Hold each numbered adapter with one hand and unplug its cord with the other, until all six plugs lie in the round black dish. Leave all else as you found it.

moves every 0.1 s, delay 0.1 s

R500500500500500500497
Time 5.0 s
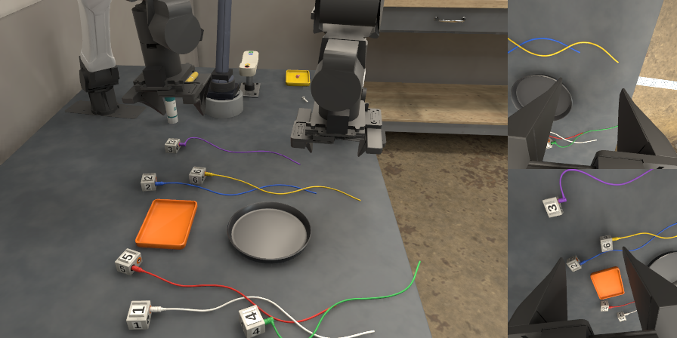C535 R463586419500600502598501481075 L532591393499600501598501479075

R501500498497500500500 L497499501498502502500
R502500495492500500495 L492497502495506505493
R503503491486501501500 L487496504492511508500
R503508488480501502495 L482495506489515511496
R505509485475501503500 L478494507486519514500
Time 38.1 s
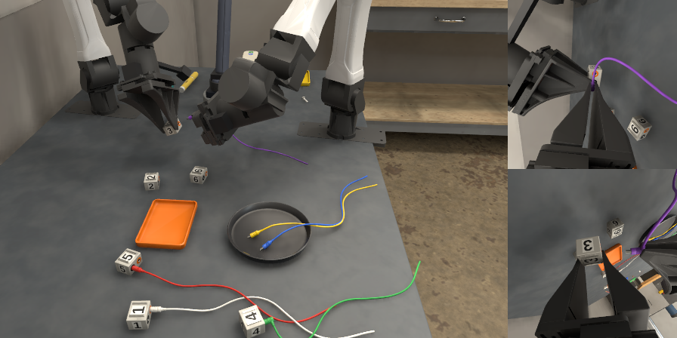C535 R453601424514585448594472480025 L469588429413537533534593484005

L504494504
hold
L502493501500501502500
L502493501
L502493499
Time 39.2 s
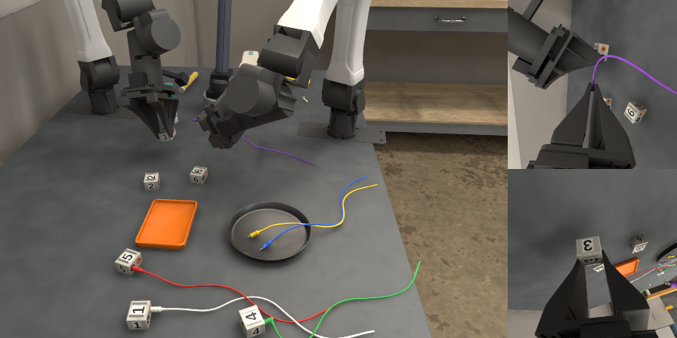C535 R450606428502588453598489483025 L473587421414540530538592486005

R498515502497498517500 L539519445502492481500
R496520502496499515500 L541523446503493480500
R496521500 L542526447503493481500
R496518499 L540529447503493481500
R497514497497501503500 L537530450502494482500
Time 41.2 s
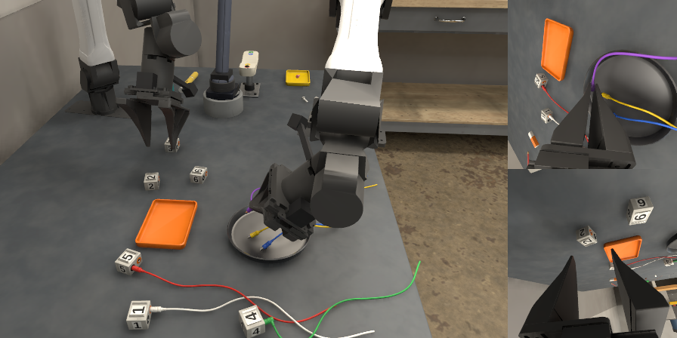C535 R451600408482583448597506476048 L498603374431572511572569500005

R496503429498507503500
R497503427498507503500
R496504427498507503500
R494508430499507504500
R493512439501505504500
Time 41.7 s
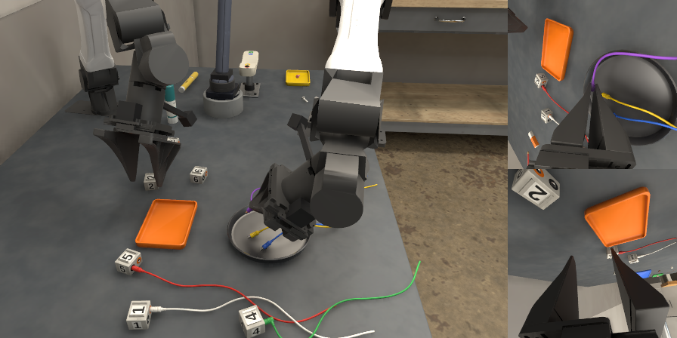C535 R451601381476582447594506466048 L498603374431572511572569500005

R493515448502504504500
R494517460504502503500
R495517471
R495515481
R496513488
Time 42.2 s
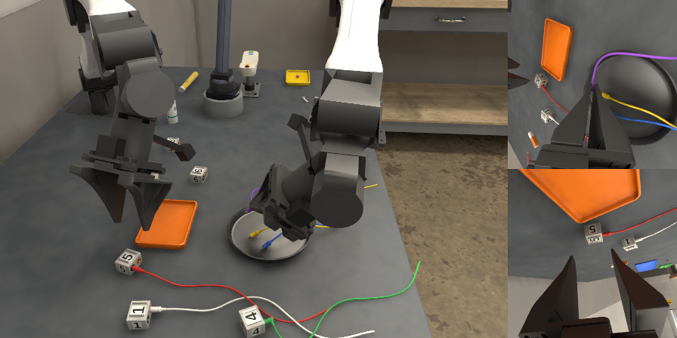C535 R451603358473580447592505460048 L498603374431572511572569500005

hold
R496511500
hold
hold
R498519504504501501500 L503512498
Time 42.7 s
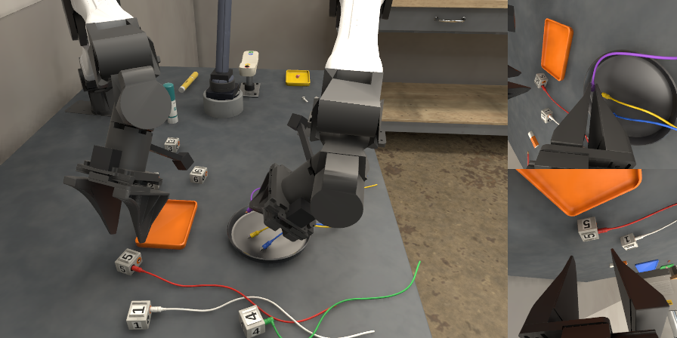C535 R451603354472580447592505460048 L498603374431572511572569500005

R500525504503503501500 L504519498
R500531505503504502500 L505525498
R499538505504504502500 L505530499
R495542502 L506532500
R492541498504502502500 L506531499500500499500
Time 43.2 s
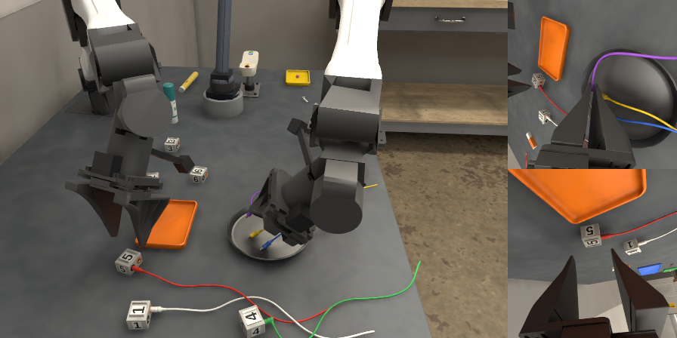C535 R451606355472581448591506459048 L498605373431572511572569500005

R492536495 L506527498
R494529494 L506523498
R494523494
L505516498
R497516498
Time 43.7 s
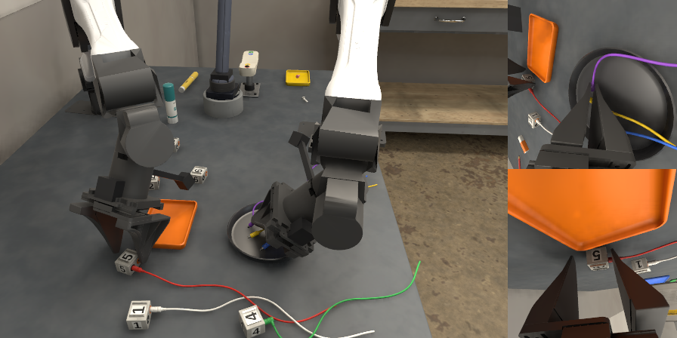C535 R450614355470582451590508458048 L499611374431571511572570500005

hold
R497515500502500502460 L505516498499500498517
R497516501502500502460
R497515501502500502460
R497516502502500502474
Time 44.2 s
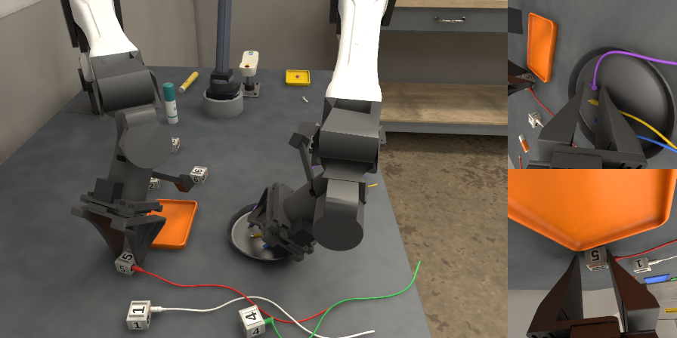C535 R450614354470581450590507457026 L499611373431571510572570500022

hold
hold
L505510499
R496515501 L508491497499500498500
R496513501 L510469495497501498503
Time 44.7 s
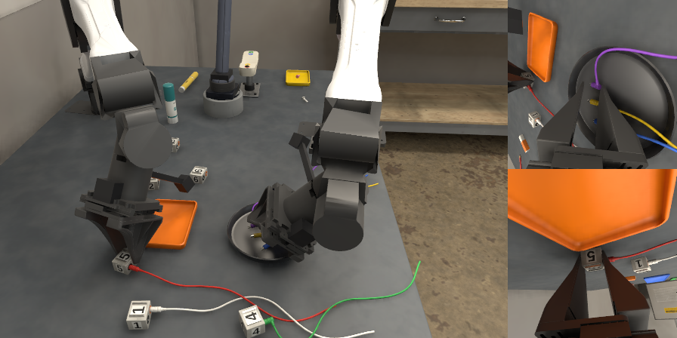C535 R450614354470581450590507457025 L499611373430571510572570500022

R497502502503500502500 L508454494493504498500
R497487503503499501500 L503444492487508499500
R499470501501495496500 L495445493481512499500
R502457498497490490500 L489453493477515499500
R504457498496485485500 L485463493475516499500
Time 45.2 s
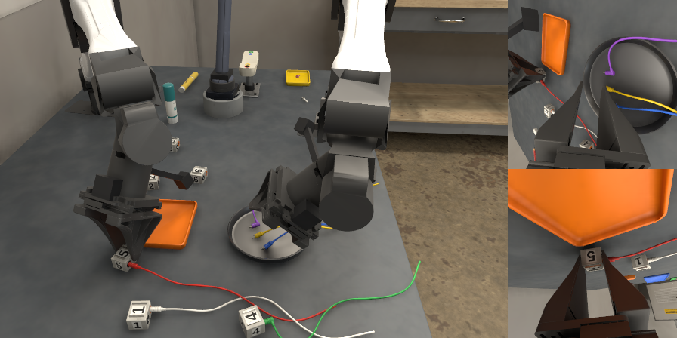C535 R450612354470581450590507458025 L499600370431572508571569491025

R505455498495482482500 L482471492474517498500
R508460494494479480500 L482474491473517498500
R513467491493478479500 L482473487471516499500
R516475492493477479500 L481471485470516499500
R517480494494476479500 L481470484469516499500
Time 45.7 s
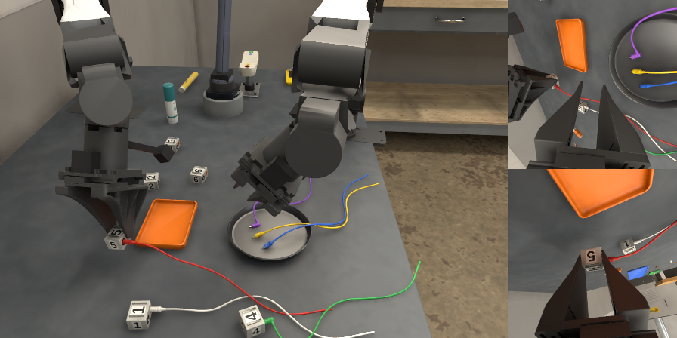C535 R449603355492584447596492472025 L493591369432574503567563462025

R516481496494476479500 L480470483469516499500
R516479497494476479500 L480471483469516500500
R515476497493477479500 L479471483470516500500
R515475497493477479500 L479471482470516500500
R515484498495478479500 L477470482469516500500
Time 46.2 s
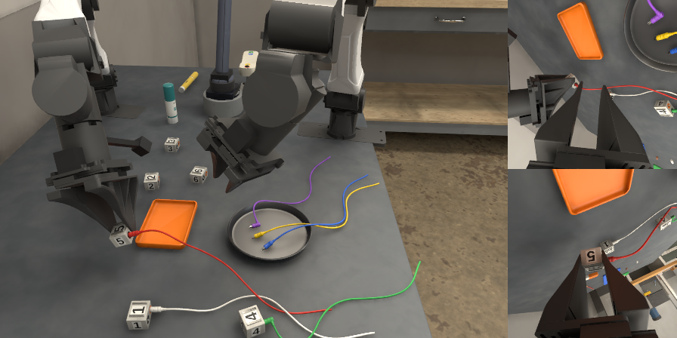C535 R452602355524582448595470496025 L485584366432573494557547432025

R514494499497479481500 L476470483469516500500
R513496499497481483500 L476470484469516500500
R512496499497483485500 L476472484469516500500
R511497499497485487500 L476478485470516500500
R509499499498488490500 L476486486472515500500
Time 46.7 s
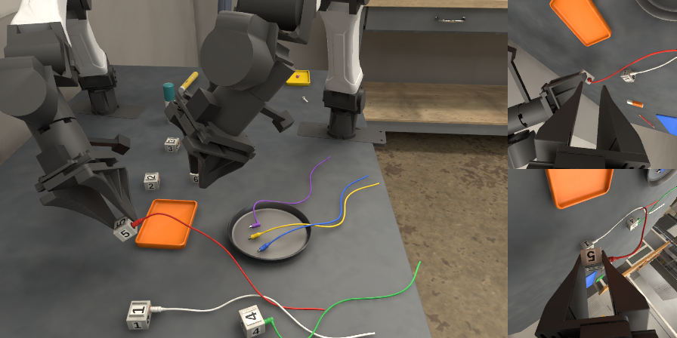C535 R454599354546575452588454513025 L477580363431572488544528414025

L476501486477513499500
R505505498499494495500 L477516486481511498500
L480523488486509498500
L483525489489506498500
L487522490
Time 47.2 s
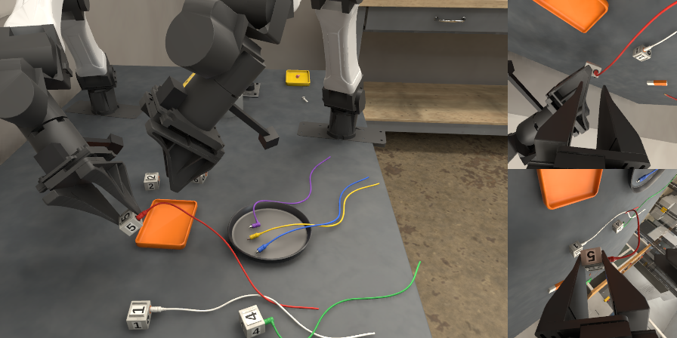C535 R456598355556570456583448521025 L469580361429568483530506405025

hold
hold
hold
L495511496498500499500
L491513496498498500500
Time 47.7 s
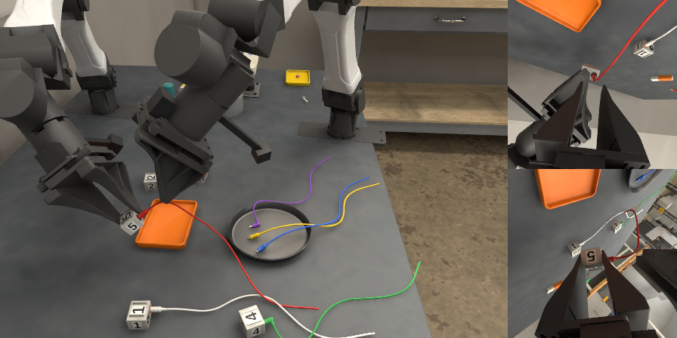C535 R456598355556570456582448522025 L466583359429567480527501404025

L486520495497498500500
L482525494496497500500
L479524491496497500500
L479520488496498501500
L483515487
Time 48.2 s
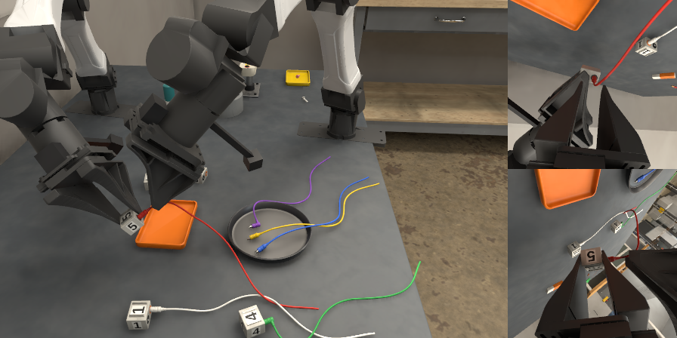C535 R456598355556570456582448522025 L462586358428566477528497404025

R501506497 L487511488
hold
L492502492
hold
hold
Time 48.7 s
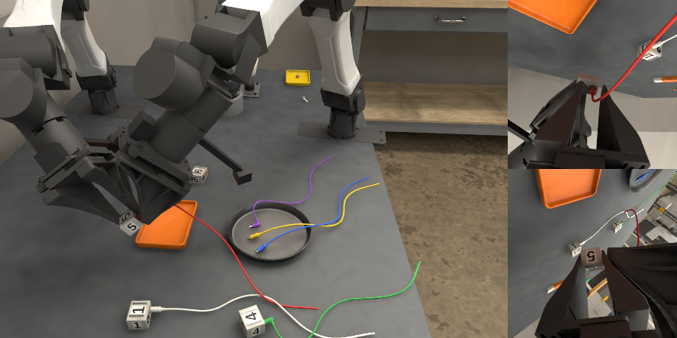C535 R456598355556570456582448522025 L459590356428566476529496404025

L493501494498499501475
hold
hold
hold
hold
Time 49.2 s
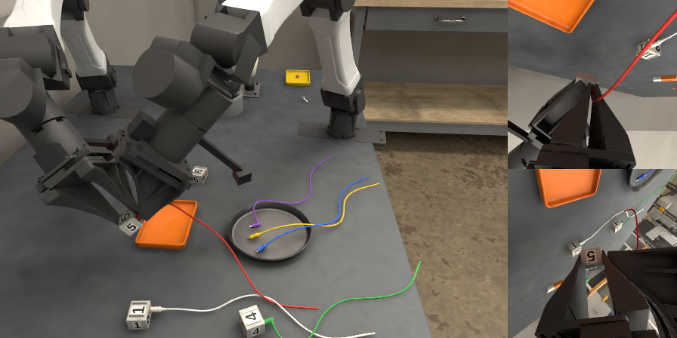C535 R456598355556570455582448522025 L459590355429566475529496404006

hold
R500508498501499499500 L495500495
R489518499503502503500 L503493496499498500500
R477529501506505507500 L512487498
R471534501508507510500 L518483498499497499500
R467538502508508511500 L522480500499497499500
R465539502509508512500 L526478502499496498500
R464540503509509513500 L529476503
L528477502
R474532505508506509500
hold
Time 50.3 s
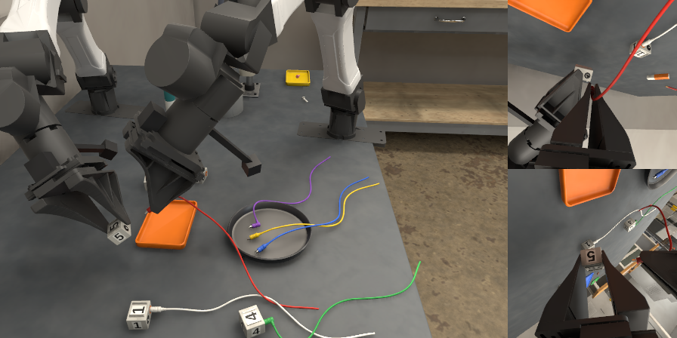C535 R450602354549575455587453515025 L465585355430566473532495405006

L507500505
hold
hold
R500504502501503504500 L513498507501504498500
R503496501499507506500 L521495510502508497500
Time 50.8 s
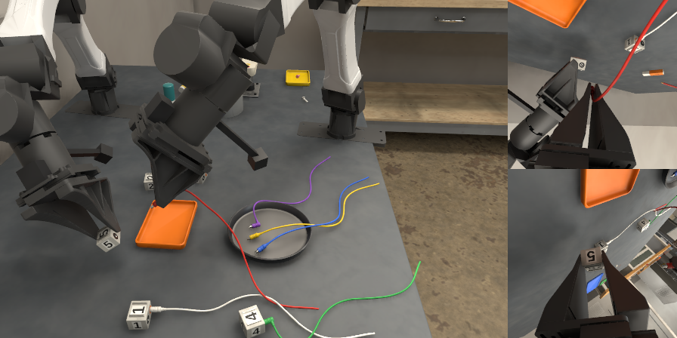C535 R447604354545577455588455513025 L466584355430566472533495406006

R504496503499512510500 L534492512502514495500
R506499506500516514500 L545491514501518494500
R507507506502519518500 L551503517503521493500
R505512503502522520500 L552518522504523493500
R501513501501524522500 L550535526506524493500
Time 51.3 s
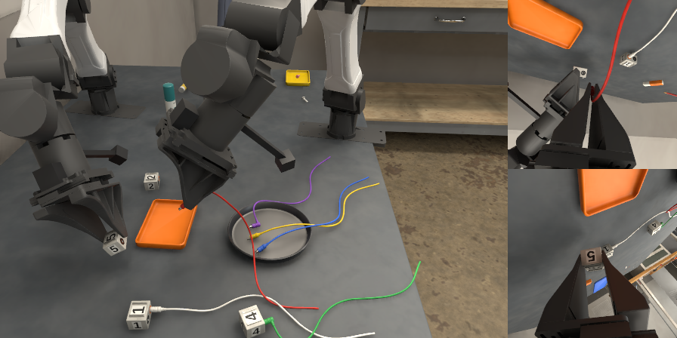C535 R450607355533581452593464504025 L477586356432571482522496403006

R497512498500525522500 L548548528507524493500
R495513497500525523500 L542552528508522493500
R493517500501525523500 L534548524507520495500
R492518503502525523500 L525540519505516496500
R491518505502523522500 L517531516504513498500
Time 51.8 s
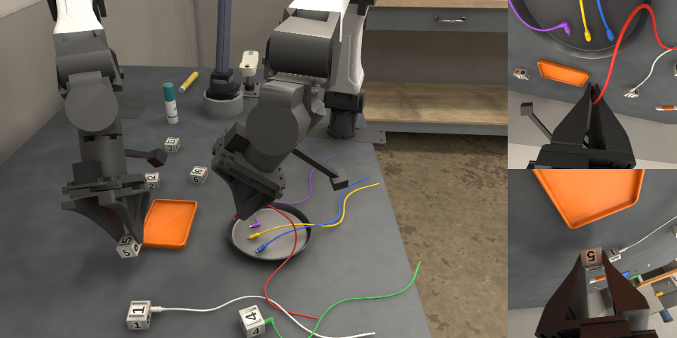C535 R454608355503584447597485482025 L494599362437578500501501400006

R491516505502521520500 L511520512
R489516505502519518500 L505513508
R485521502501515514500
R483525498
R482527500
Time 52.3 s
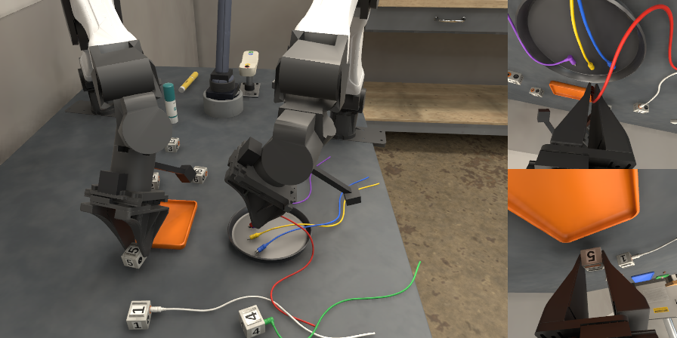C535 R454611354477582448593502463025 L498604365439579507491501400006

R486524500502505506523
hold
hold
hold
hold
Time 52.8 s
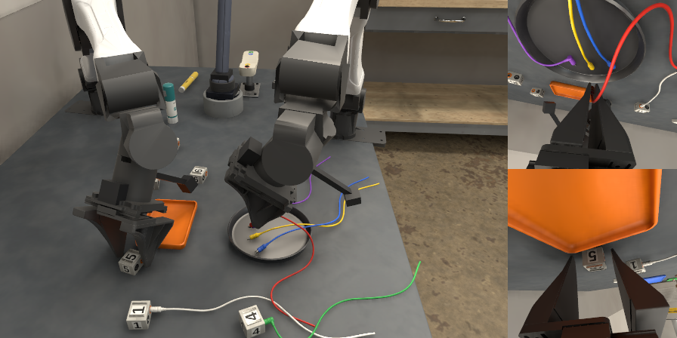C535 R452615353471581449591507458048 L498604365439579507490501401006

hold
R494510502
R499490503500502501500
R505468505498501500500
R512451501495497498500
R517441493491492496500
R516447483489487495500
R510461475488483495500
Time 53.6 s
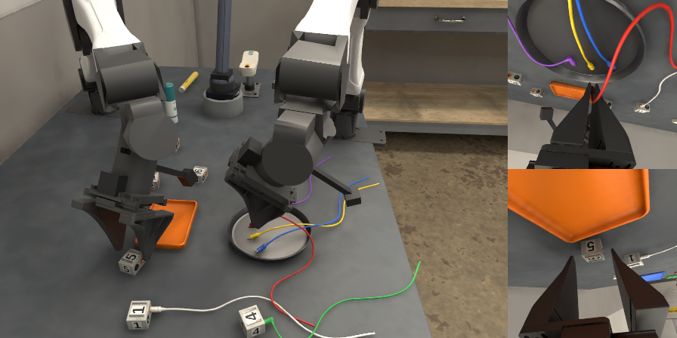C535 R454608353473580447591505460048 L498604365439579507490501401006

R508484464489481495500
R508507459490479495500
R507516457491479496500
R507516457490479496500
R511512460490480496500
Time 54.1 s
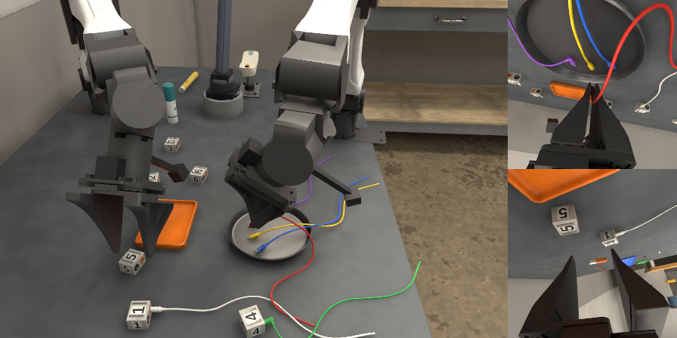C535 R456603345486576436597498476048 L498605365439579507490501401006

R513509464490482496500
R513509471492485496500
R510509478494488497500
R508509484496491498500
hold
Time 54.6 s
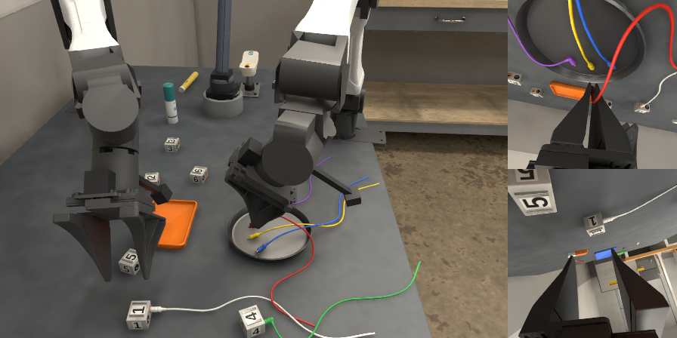C535 R458603333501569427599492493048 L498605365439579507490501401006

hold
hold
R502513493500500498500 L499514503503500500500
R503518491500501497500 L496519502502500501500
R505524488500502496500 L494525502
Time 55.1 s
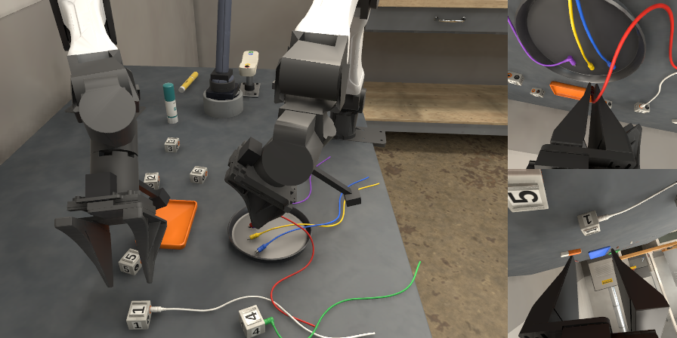C535 R459603332504567426600491498048 L498605365439579507490501401006

R505529486500502495500 L493529503
R504531486501502496500 L494528502501500501500
R502529488501501497500 L494524502
R501523488
R500516488 L494513501
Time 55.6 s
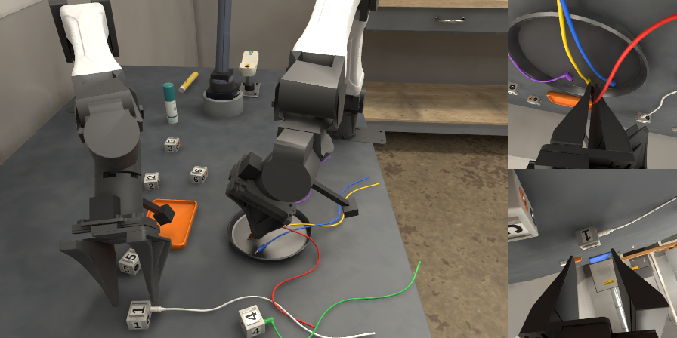C535 R460612329504569428599490496048 L498611366439579507490502401006

R501510488
hold
hold
R500506496499500498500 L497510505
hold
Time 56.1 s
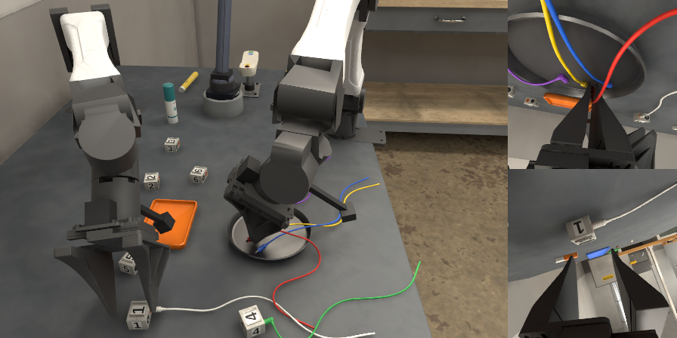C535 R460616327504569428599489496048 L497612365439579506490499401006

hold
hold
hold
hold
hold
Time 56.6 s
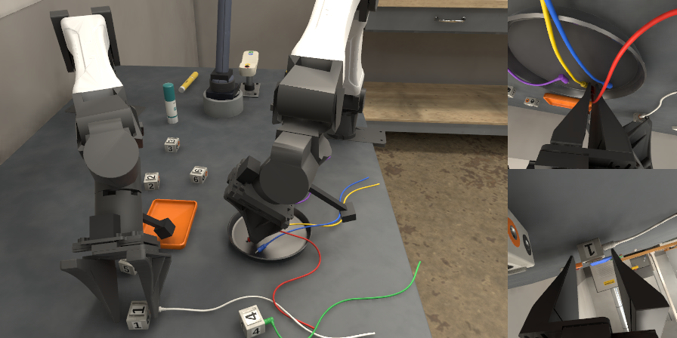C535 R461614326505567426599488496048 L497612365439579506490499401006

hold
R501506500502500500491
R503507503503500501500
hold
R502505504502500500461
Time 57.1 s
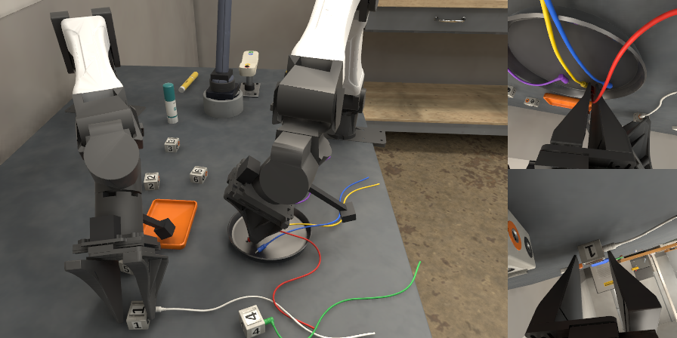C535 R461615326505568427599488496039 L497612365439579506490499401006

hold
R499510506
hold
hold
hold
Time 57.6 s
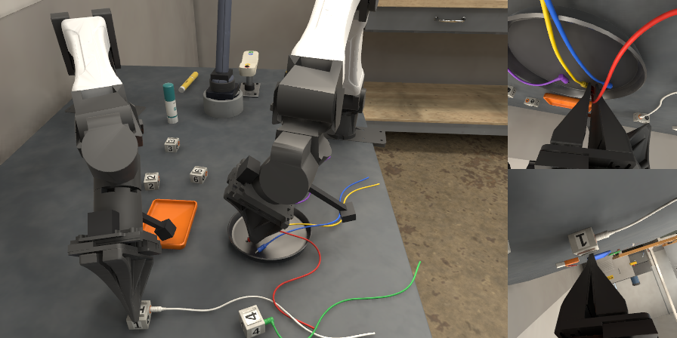C535 R462615325506567426599488496000 L497612365439579506490499401006

R498508510
R499497511504500501500
R500478512502500500500 L498509505503500500516
R499466518502498497500
R499461525503496494500
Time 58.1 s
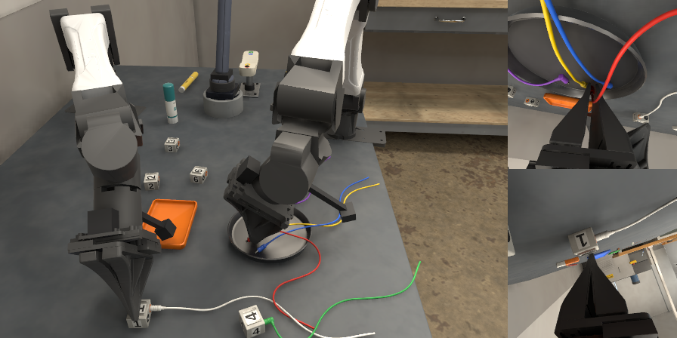C535 R462611324507564423599486497000 L497612365439579506490499401017

R502460529502492489500
R506460527501488483500 L498506504
R511463521499485478500 L501487500501500501500
R512466514498483475500 L504465496499500502503
R514468512497483475500 L504447493499497503500
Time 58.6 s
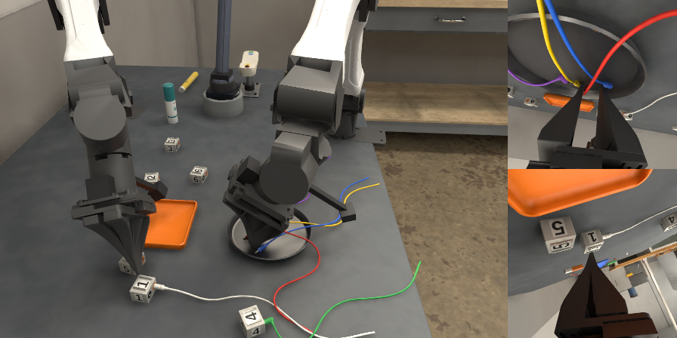C535 R462603335518568429597478503000 L497612365439579506490500401022

R516469513498483475500 L498434489497493505500
R518470514498483477500 L486427487496488508500
R517470513498485480500 L473426487497484510500
R515472511497487483500 L463430486498480511500
R512474509497490486500 L458437484499477511500
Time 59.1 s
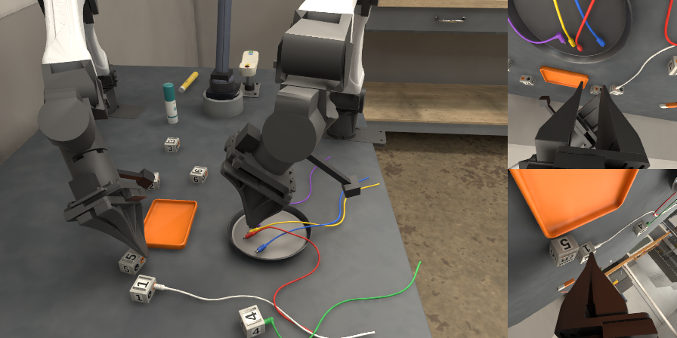C535 R464598340544562435588456518000 L496595360436576498497495400025

L453453483501476510500
L454470480503476509500
R504484502498497495500 L459490481503479507500
L465509483504482505500
L474524486
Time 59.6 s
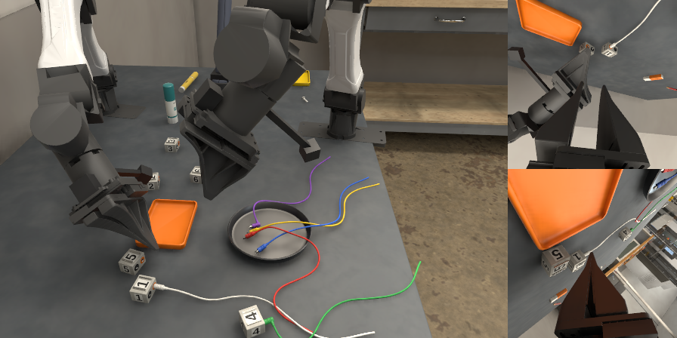C535 R466594342555555438581448526000 L480579356430569484520497402025

L481529489504490501500
L489525492
hold
hold
hold
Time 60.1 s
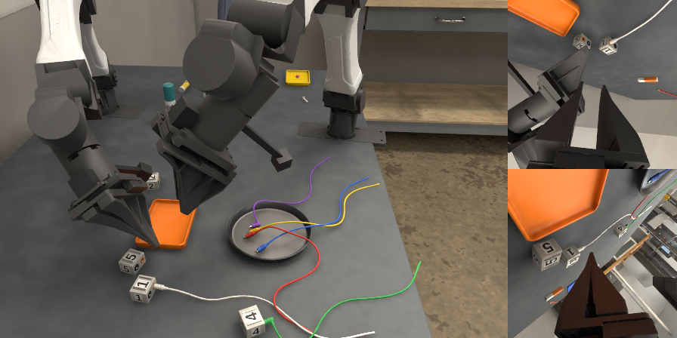C535 R467593343556554437581447527000 L474584353430568479530501404025

R499502499501502503510 L505498503498500501500
R499508500501505508514 L513488511496502502500
R496516499502509514500 L525485526498503501500
R492523498503513519509 L534478538499503501500
R491524498504515521500 L535471536498503502500
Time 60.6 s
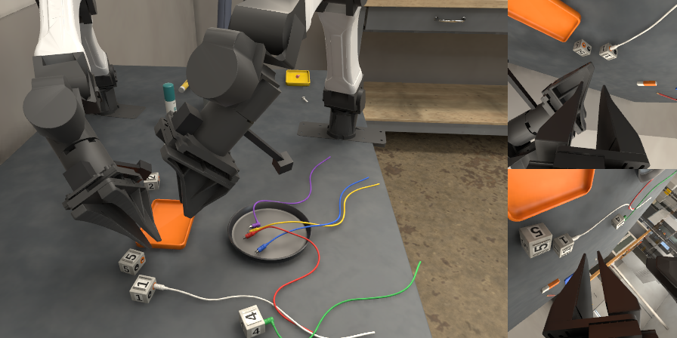C535 R466594343553557437583450524014 L476586355430568479530502405025

R489525497504517523509 L532475532
R484528497504519524500 L525485527500503501500
R481529497505520525508 L518495523
R480529498505520524500 L512501518502503500500
R481526498504520523505
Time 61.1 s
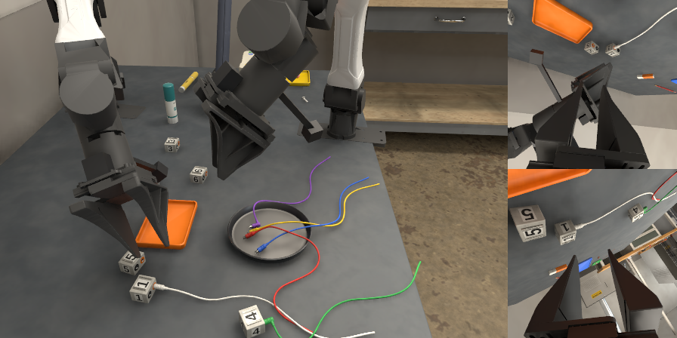C535 R465599342528567431595469509040 L486577364429567478529499404025

R482522499504518521500 L505498508
R483519500503516518503 L504496506500502501500
R484521503504513516500
R485522505505511513500
hold
